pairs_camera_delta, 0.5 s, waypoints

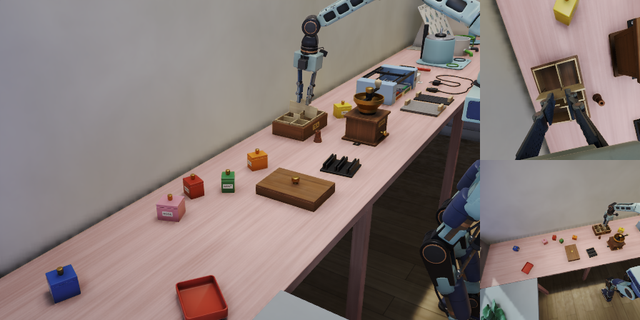R 251 -241 1897, -3 88 48, 81 30 -50, 27. Base. Camera 1504, -3 -90 -43

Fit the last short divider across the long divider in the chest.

position x=-2 y=+21 z=+12 rotation rx=-2.6 ry=+1.5 rz=-3.0 grip=-27
